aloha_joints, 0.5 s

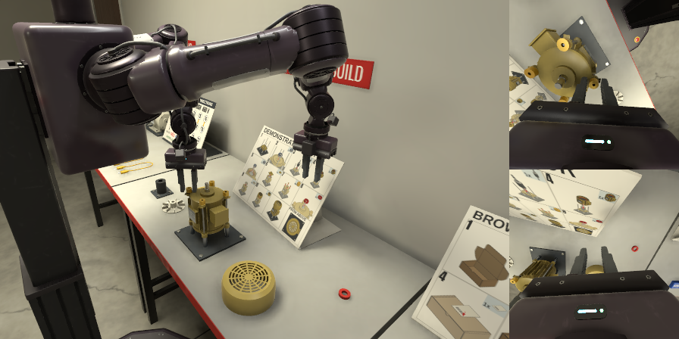R joints 110 39 -122 89 -71 15 125, 537 -239 242, 1 0 -100, 24 -97 0, 27. L joints 99 9 -113 125 -67 -5 74, 271 9 179, 0 0 -100, -77 64 0, 26. Torso joints 856. Base. Camera -85 -748 635, 57 70 -43, 78 -62 2
[1.722, 0.156, -1.971, 2.184, -1.175, -0.092, 1.290, 0.23, 1.916, 0.674, -2.127, 1.557, -1.231, 0.265, 2.185, 0.24, 0.856, 0.000, 0.000, 0.000]

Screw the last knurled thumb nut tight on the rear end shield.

[1.676, 0.178, -1.924, 2.179, -1.235, -0.106, 2.446, 0.23, 1.922, 0.675, -2.126, 1.558, -1.236, 0.269, 2.185, 0.24, 0.853, 0.000, 0.000, 0.000]
